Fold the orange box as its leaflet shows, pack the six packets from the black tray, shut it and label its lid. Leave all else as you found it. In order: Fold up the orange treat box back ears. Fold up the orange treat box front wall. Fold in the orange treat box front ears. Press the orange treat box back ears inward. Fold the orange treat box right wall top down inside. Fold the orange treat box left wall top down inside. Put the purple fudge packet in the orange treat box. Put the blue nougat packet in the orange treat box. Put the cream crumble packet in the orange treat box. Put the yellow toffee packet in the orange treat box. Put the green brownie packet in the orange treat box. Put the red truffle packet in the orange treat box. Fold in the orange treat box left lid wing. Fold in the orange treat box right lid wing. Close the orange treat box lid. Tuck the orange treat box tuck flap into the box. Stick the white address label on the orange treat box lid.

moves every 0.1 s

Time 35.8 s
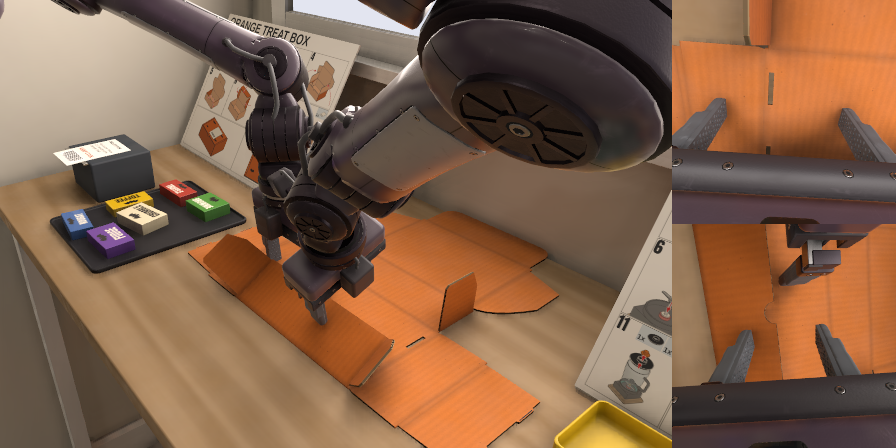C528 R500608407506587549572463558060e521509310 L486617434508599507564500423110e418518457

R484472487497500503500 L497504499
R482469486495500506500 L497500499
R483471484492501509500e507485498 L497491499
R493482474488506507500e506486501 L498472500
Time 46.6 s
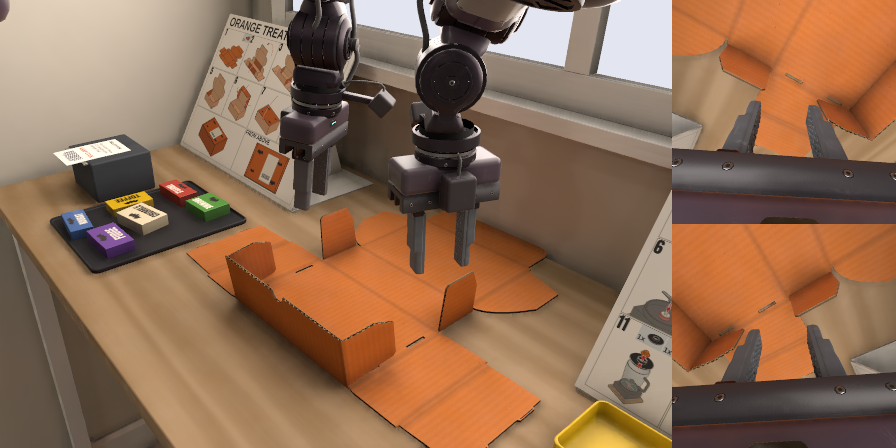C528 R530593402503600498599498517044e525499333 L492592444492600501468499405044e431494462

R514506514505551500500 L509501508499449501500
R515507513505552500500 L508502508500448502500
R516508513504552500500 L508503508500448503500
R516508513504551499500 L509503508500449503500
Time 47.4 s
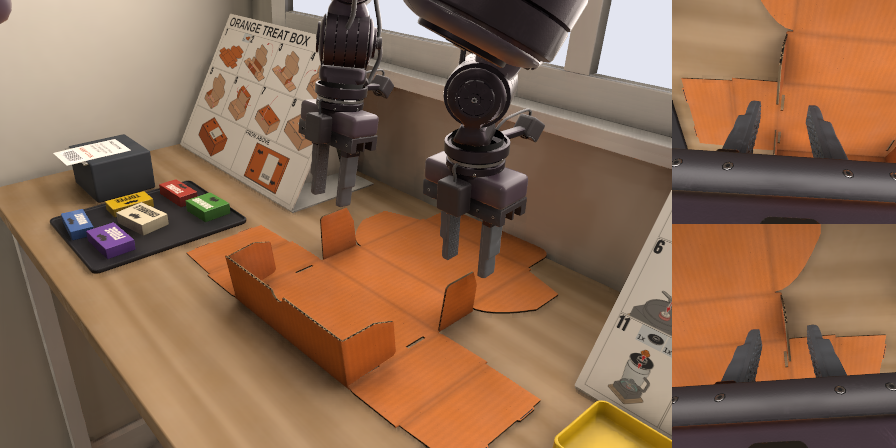C528 R539598410504600504564500423044e520507338 L497594448490599491565500424044e435500456

R499499499
hold
L499499500
hold
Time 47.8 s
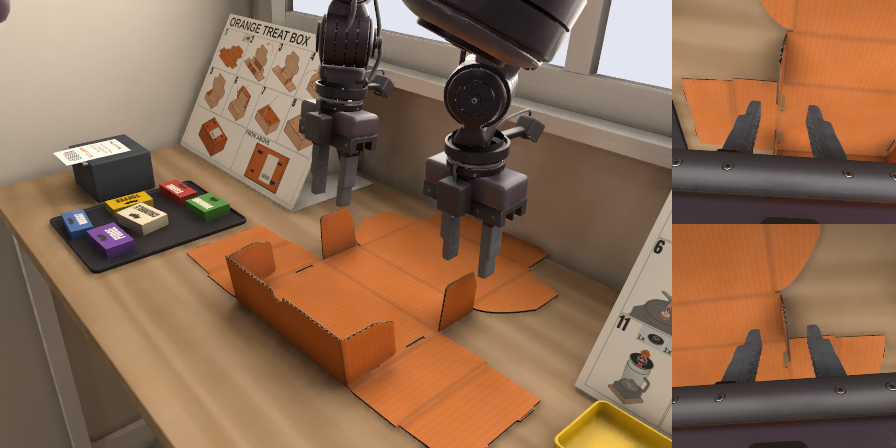C528 R539598410504600504564500424044e520507338 L497593448491599491565500424044e435500456

hold
L497498499
hold
L498498500
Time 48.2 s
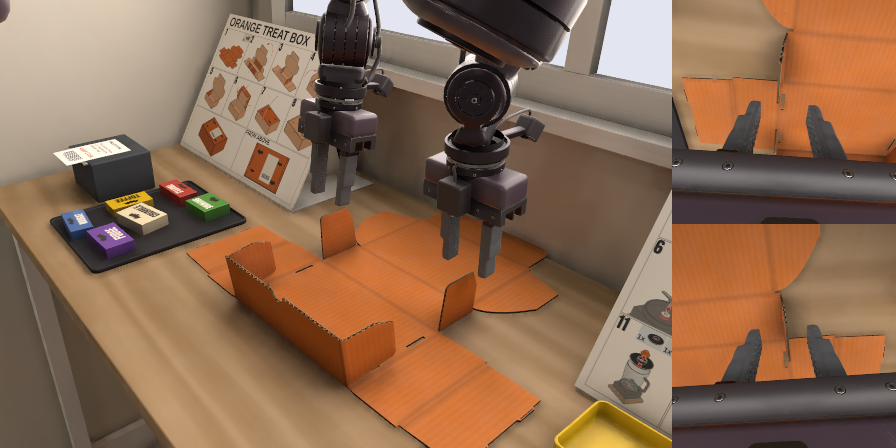C528 R539598410504600504564500424044e520507338 L497593448491599491565500424044e434500457

hold
hold
R500509501500499500500
R501520502 L499499500
R500526502
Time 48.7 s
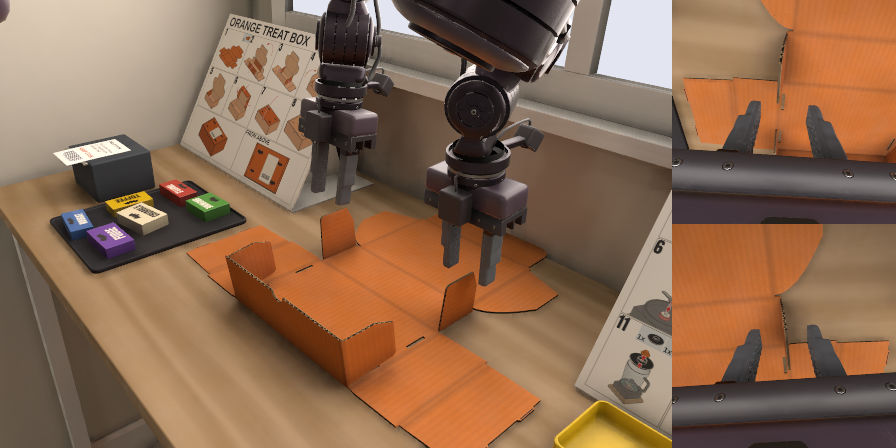C528 R540602411504600504565500424044e519508340 L497593449491599491565500424044e435500457

R499526501
R499521500 L498499500
R500514500
R499507499
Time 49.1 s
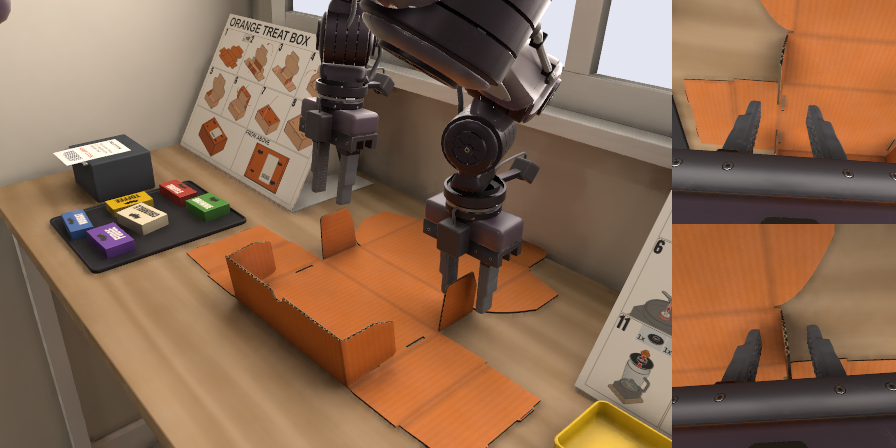C528 R541612411504600504565500424044e516511344 L498593449491599491565500424044e435500457

hold
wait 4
R498498500
hold
hold
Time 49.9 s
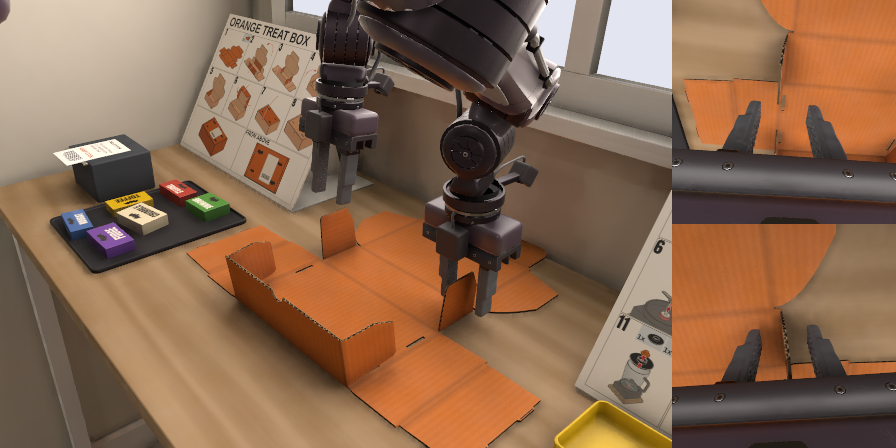C528 R540613411504600504565500424044e515511344 L498593449491599491565500424044e435500457

hold
R498499499500500500460
R498499499500500500460
R499499499500500500460
hold
R499498500500500500463
hold
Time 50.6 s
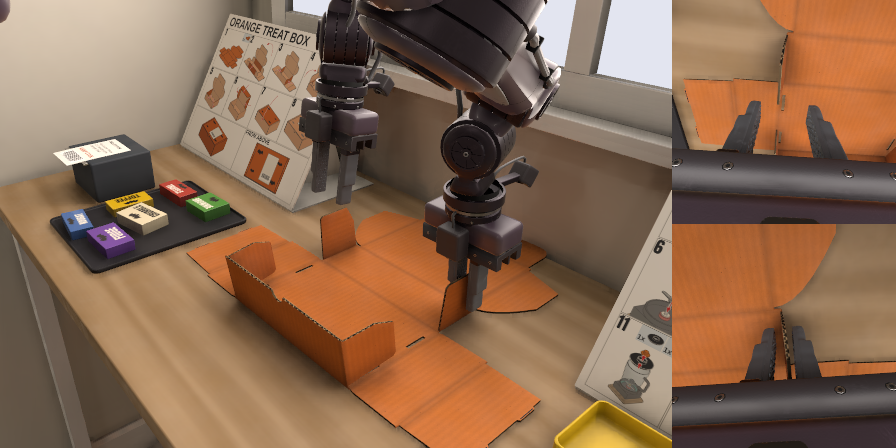C528 R540613411504600504565500424016e515511345 L498593449491599491565500424044e435500457

hold
hold
R498498498502500498500
R497496498505500494500e507499483
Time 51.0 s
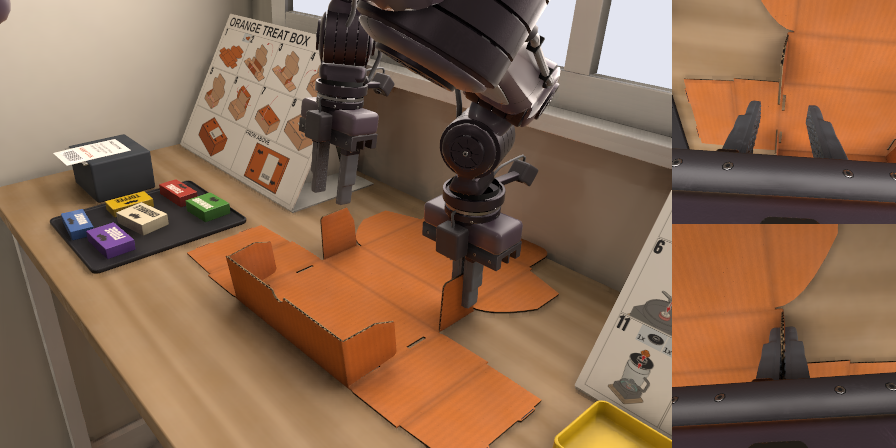C528 R540612412505600505565500424002e516512343 L498593449491599491565500424044e435500457

R497495497508500491500 L498499499
R497494496510500488500
R496493495511500486500
R495493496512500485500
